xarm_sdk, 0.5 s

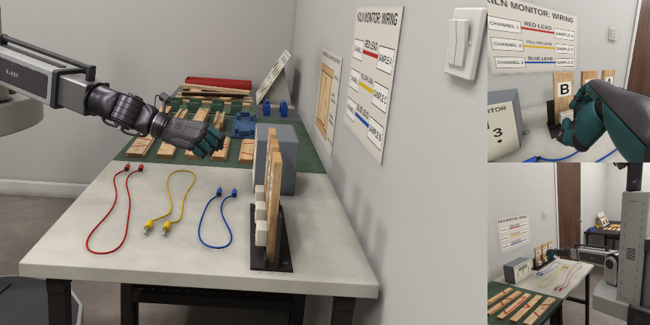R 773 -155 137, 62 41 -66, 75 -55 36, 7, tips 17 29 104, 18 66 105, 6 36 87, -9 32 78, -18 32 70. Base. Camera 1018 -1349 467, -15 95 -28, 98 17 6
arm.set_servo_cartesian([772.7, -155.2, 136.8, 151.3, -40.8, 73.4])
arm.set_gripper_position(63)
arm.move_thumb(17.0, 29.1, 104.0)
arm.move_index(18.0, 65.7, 104.9)
arm.move_middle(6.3, 36.3, 87.3)
arm.move_ring(-8.8, 31.6, 77.8)
arm.move_little(-18.4, 32.1, 70.4)
base.move(0.0, 0.0, 0.0)

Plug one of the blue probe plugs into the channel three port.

arm.set_servo_cartesian([783.9, -137.1, 96.9, 162.6, -35.1, 86.2])
arm.set_gripper_position(66)
arm.move_thumb(17.1, 29.1, 104.1)
arm.move_index(17.8, 65.5, 105.1)
arm.move_middle(6.1, 36.2, 87.2)
arm.move_ring(-8.9, 31.5, 77.2)
arm.move_little(-18.3, 32.5, 70.8)
base.move(0.0, 0.1, 0.0)
